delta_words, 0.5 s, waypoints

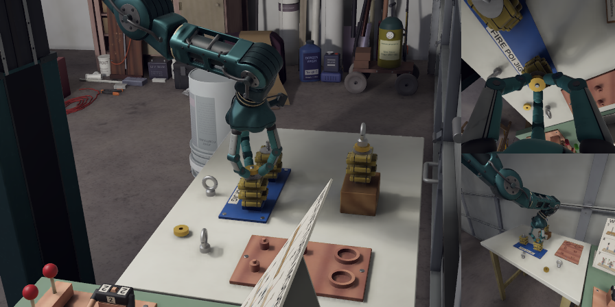R 14 553 1135, -1 100 -1, 26 0 -97, 23, tips 0 -21 152, 17 10 152, -17 10 151. Base. Camera 647, -2 42 91, 100 5 0

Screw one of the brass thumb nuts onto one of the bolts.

R left 1 cw 68 close 15t500511495i490491494m510492494 B500500500
